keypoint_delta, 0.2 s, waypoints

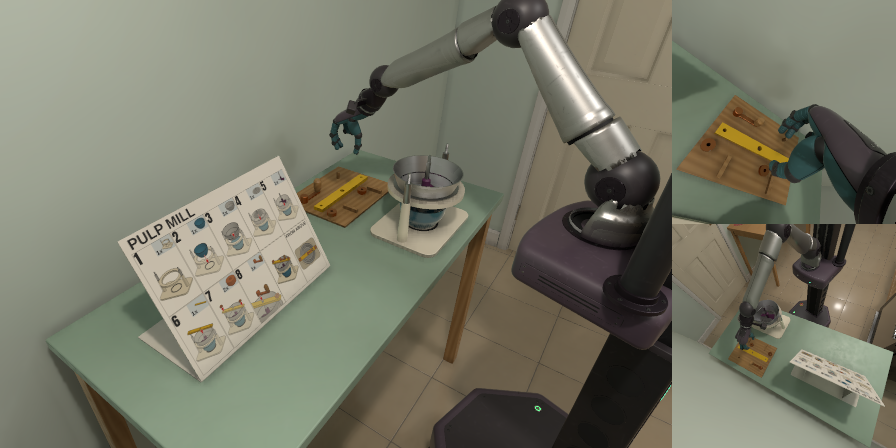R 40 529 1182, 6 100 6, -78 1 63, 46, tips 15 16 124, 24 77 125, 6 77 125, -10 40 66, -22 40 59. Base. Camera 719, 1 56 83, 100 -1 0

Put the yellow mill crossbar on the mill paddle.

R500553544489502493477498492t500500500m500500500r500500500l500500499 B500500500
